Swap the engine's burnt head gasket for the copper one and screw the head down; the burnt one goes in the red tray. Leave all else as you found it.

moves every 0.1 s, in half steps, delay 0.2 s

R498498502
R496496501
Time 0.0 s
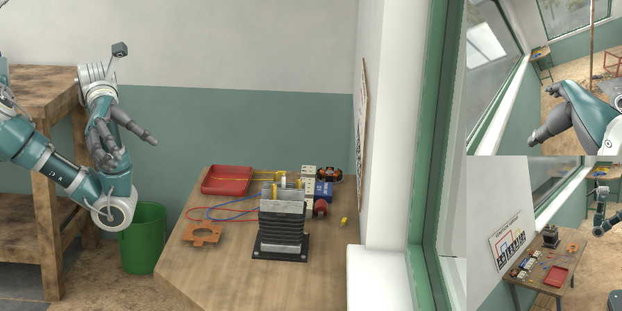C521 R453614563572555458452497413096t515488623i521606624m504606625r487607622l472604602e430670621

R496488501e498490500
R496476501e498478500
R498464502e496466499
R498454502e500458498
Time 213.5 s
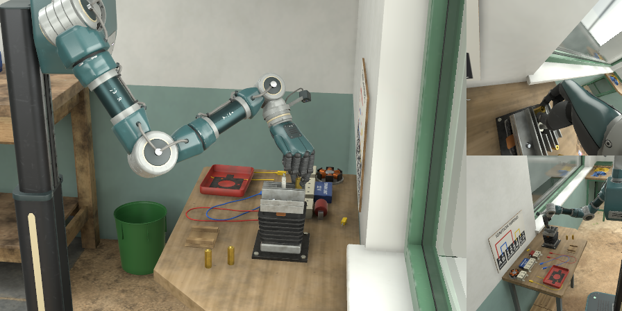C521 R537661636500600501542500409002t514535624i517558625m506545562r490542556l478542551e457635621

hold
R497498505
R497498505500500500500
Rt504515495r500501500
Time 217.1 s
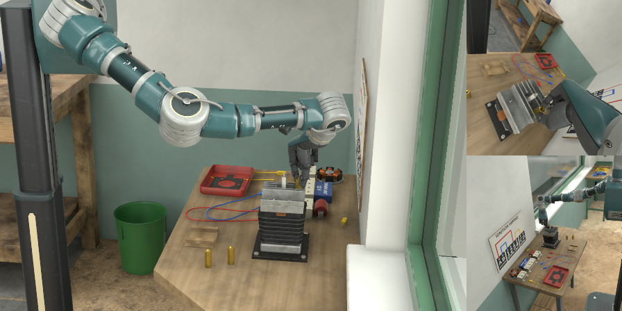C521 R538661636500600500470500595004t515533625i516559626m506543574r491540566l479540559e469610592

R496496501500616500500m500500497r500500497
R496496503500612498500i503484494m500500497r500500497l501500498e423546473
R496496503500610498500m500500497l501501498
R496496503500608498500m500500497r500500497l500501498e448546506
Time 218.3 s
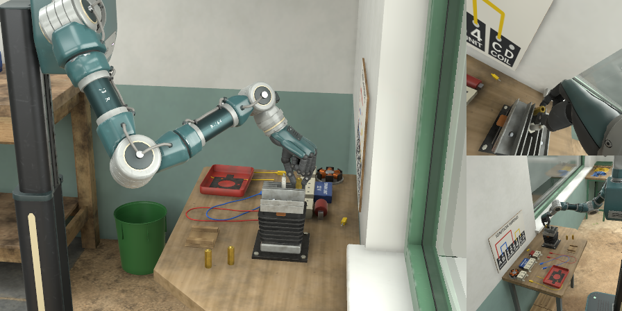C521 R537661635500600501588501452002t514535623i517558625m506544564r490541557l478541552e449636605

R495496509498606502500
R497496509498562502500
R497496507498522502500
R497496505498504500500
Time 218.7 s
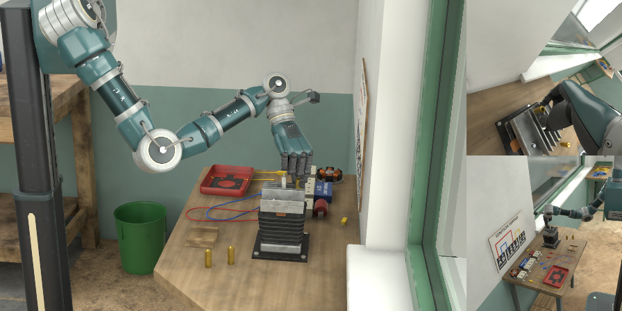C521 R537661636500600501529501404002t515535623i517559626m507545563r490542556l478542552e458636624

hold
hold
R499496506500492500500t503509497i501489496e502496488
R501496506502476502500t501502499i500497499
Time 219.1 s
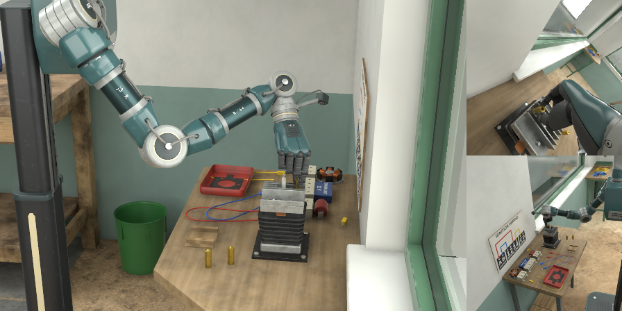C521 R537661636500600500524500403002t515535623i517559626m507545563r490542556l478542552e458636625

R501496504505438503500t500499500i500501500
R501496504507402503500t500498500i500501500
R500498500507382505500t500498500i500501499e460498395
R500498500507378507500t500497500i500501499
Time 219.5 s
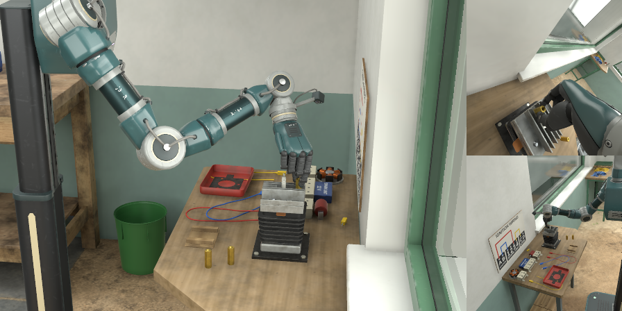C521 R537661636498600502560503420005t515534623i516562626m507545563r490542556l478542552e454636615

R500498502503378508500
R501500504500378502500t500498500
R501500504501378496500i500501500m500499504r500499502l501498502
R498500500505380491500i499501500m500500506r500499506l500499503
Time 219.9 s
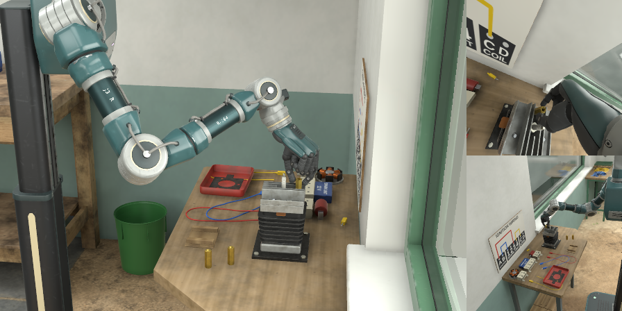C521 R537661636492600499599508493008t515531623i517563625m507545563r490542556l478542552e449632595

R498498498507384491500t500499501m500500506r500500505l500498506
R498498500507386493500m500498504r500500503e524448460
R498498502505388495500m500499504r500500502l501499504e548432468
R500498502504390497500m500499503r500500502
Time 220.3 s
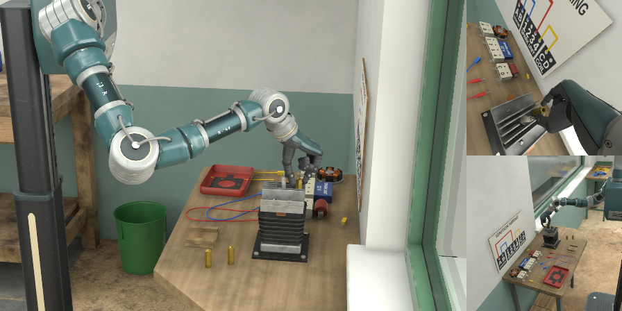C521 R537661636497600498579503562010t515530624i516564625m507544569r490541562l478539556e450622583

R502498500502388500500r500500502
R499500504502382502500m500501502r500500502
R497498505502394500500
R496496503502416500500
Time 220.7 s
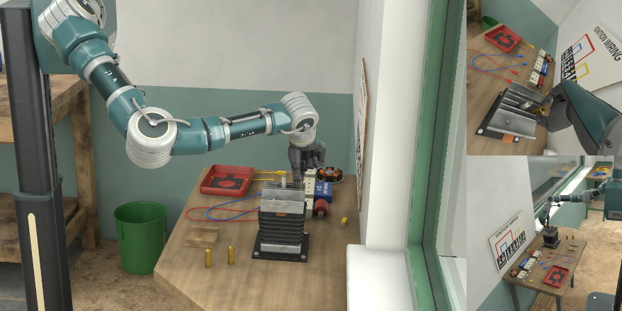C521 R538661636500600499512501599009t515529624i516564625m507543573r490541564l479539559e464613587

R496496501500446500500r500499501
hold
hold
R496500501500500500500
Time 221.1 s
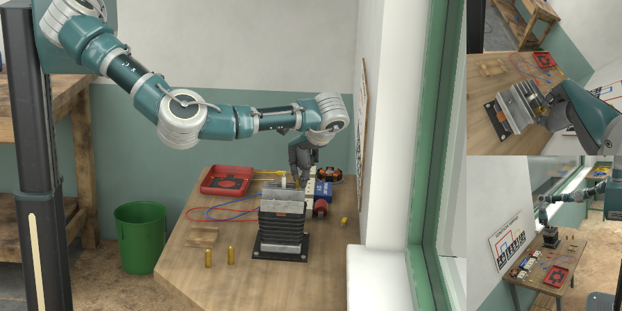C521 R538661636500600500460500592010t515529624i516564625m507544574r490540565l479539559e472609595

hold
Rt500504500i500498500
R498498502498502500500t500505500i500496500
R498498500498504500500t500505500
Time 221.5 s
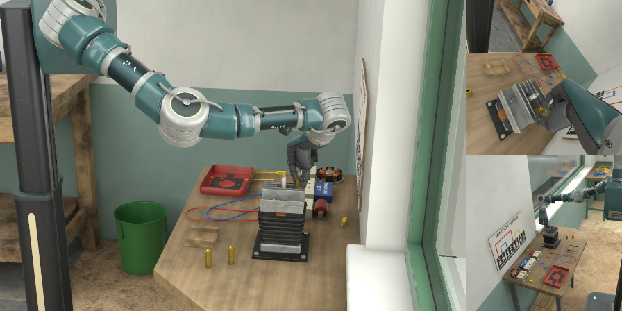C521 R538661636500600500460500592009t515530624i516564625m507544574r490540566l479539559e472609595

R498498500500506500500t500504500i500496500
R496500501500512500500t500503499i500498499
R496500503500532500500t501509497i502491497m500500498r500500498l500500499e480506475
R498500502500556500500t502515494i503486494m500500497r500500497l501500497
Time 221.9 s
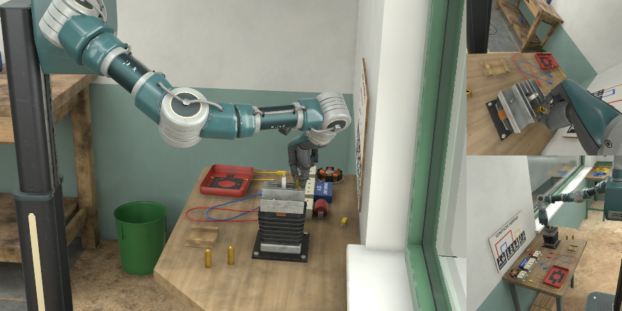C521 R538661636500600500463500593003t515534625i516561626m507544574r490540566l479539559e472609594

R498498500500588500500t502516494i502485495m500500497
R496498501500610500500m500500497r500500497l501501497
R496496503500614500500m500500497r500500497e420538454
R496496503500610500500m500500497l500500498e428548481
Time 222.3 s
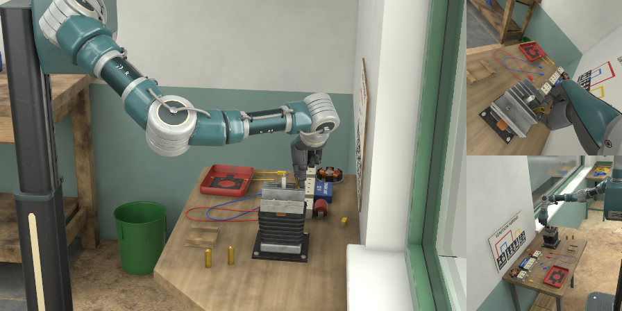C521 R538661635499600499520501598001t515536624i516559625m507544570r490540562l479539556e460614584

R498498502500606498500t503515495i503485494m500500497r500501497l500500498
R498496502500606498500
R499496504500608500500m500500497r500501497l500501498e472544527
R499496504500614500500
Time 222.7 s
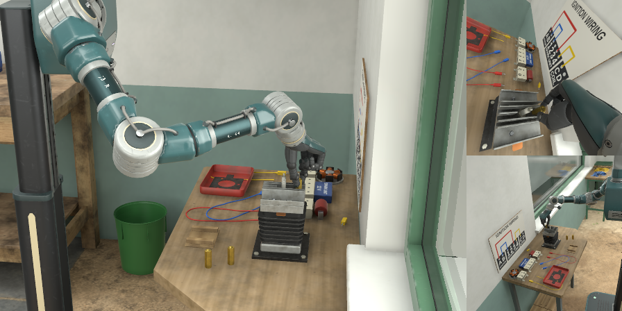C521 R537661635500600500576501565001t514535624i516559625m507544567r490540559l479540554e447622581

R497496505498618500500t504516495m500500497r500501498l500501498
R497496505498624500500
R499496504498626500500
R497498505498628500500m500501499r500501499l500501500
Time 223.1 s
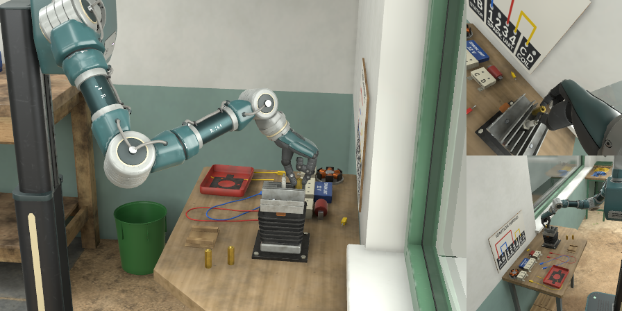C521 R537661636499600501600501491001t514535624i517559625m507544564r490541557l478541552e446633594

R497498505498626500500
R497498507498616502500
R497498507498596502500e550484589
R497496507498556502500
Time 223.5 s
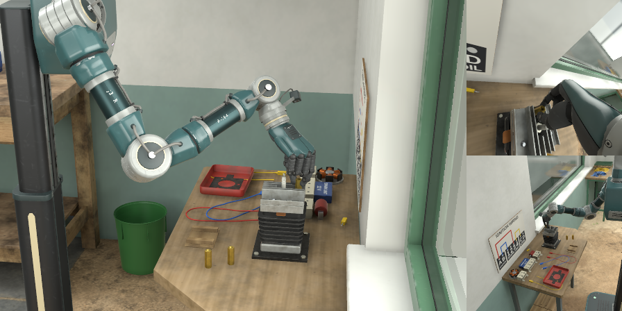C521 R537661636501600501556501417002t514535624i517559625m507545563r490542556l478542551e454637618

hold
Rt505516494r499501500
hold
hold
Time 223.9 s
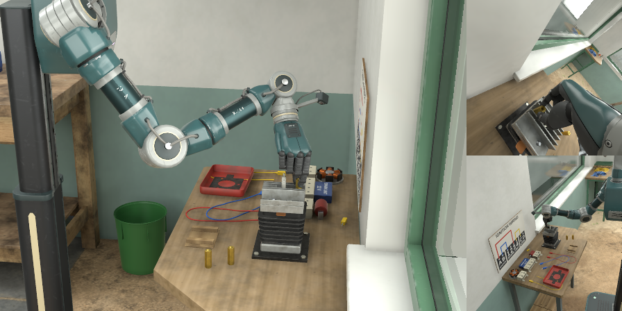C521 R537661636501600501525501403002t514536624i517559625m507545563r490542556l478542551e458635624

R499498504500492500500t504514495i501487495
R499498504500478500500t502506498i500494498
R500496502502442502500t500499500i501500500
R500496500505404503500t500499500i501500500
